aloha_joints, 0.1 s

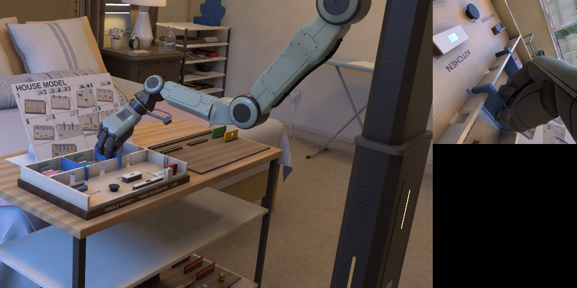R joints -7 29 68 38 -73 -99, 722 199 70, 43 3 -90, -6 100 1, 1, tips 20 47 149, 31 67 149, 9 67 150, -13 52 67. Torso joints 725. Base. Camera -541 1330 658, 57 -77 -30, -78 -61 10
[-0.121, 0.505, 1.184, 0.661, -1.273, -1.721, 0.01, 0.020, 0.047, 0.149, 0.031, 0.067, 0.149, 0.009, 0.067, 0.150, -0.013, 0.052, 0.067, 0.725, 0.000, 0.000, 0.000]

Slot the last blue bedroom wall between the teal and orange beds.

[-0.120, 0.506, 1.146, 0.669, -1.244, -1.746, 0.00, 0.020, 0.061, 0.144, 0.030, 0.060, 0.147, 0.008, 0.059, 0.146, -0.013, 0.052, 0.067, 0.725, 0.000, 0.000, 0.000]
